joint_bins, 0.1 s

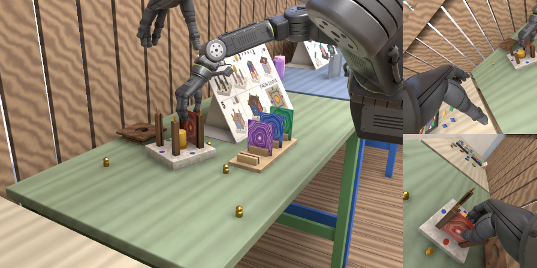R joints 97 27 -109 81 117 -40 -27, 581 -26 112, -1 3 -100, 38 93 3, 19, tips 12 23 105, 20 55 105, 6 55 106, -8 34 52, -18 34 46. L joints 5 115 26 116 109 -72 30, 422 320 384, 0 0 -100, -100 10 0, 81, tips 13 10 103, 18 -89 104, 3 -90 105, -11 -90 102, -24 -88 86. Torso joints 731. Base. Camera 30 973 502, 43 -83 -36, -89 -46 -1

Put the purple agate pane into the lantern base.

128 128 128 128 128 128 128 64 128 128 128 128 128 128 128 128 128 128 128 128 128 128 128 128 128 128 128 128 128 128 255 128 128 128 128 128 128 128 128 128 128 128 128 128 128 128 128 128 128 128
